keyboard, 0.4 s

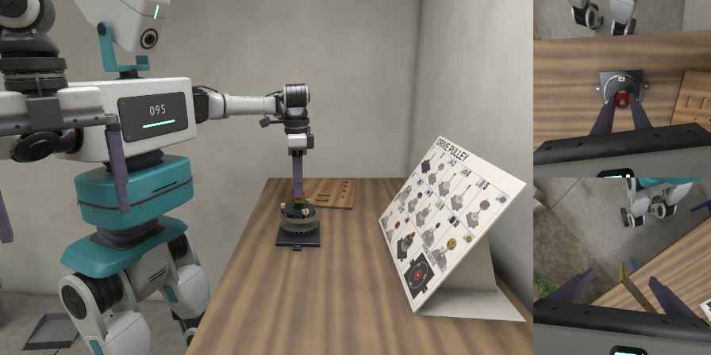R -275 172 419, 0 100 0, 82 0 57, 128. L 72 318 883, 0 100 0, 6 0 100, 32. Camera 1273, -1 30 95, 100 5 0

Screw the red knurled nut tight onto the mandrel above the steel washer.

L> e11 x10
